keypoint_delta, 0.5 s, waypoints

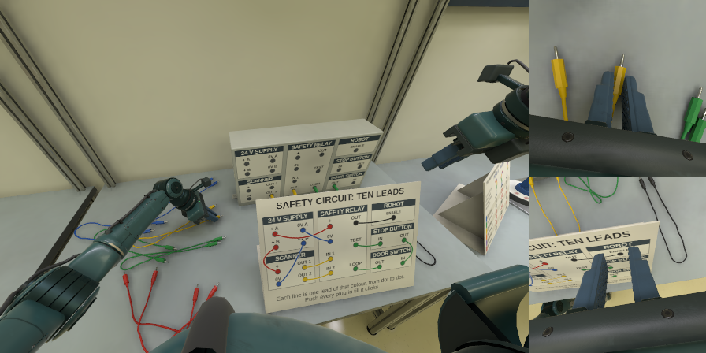R 340 223 307, -9 91 41, 97 0 23, 24. L -188 568 445, 44 87 21, 43 1 -90, 11. Base. Head -13 40. Camera 586, 0 64 77, 100 0 0

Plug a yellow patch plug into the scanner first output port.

R500500500 L501411508495502504505502486 B500500500
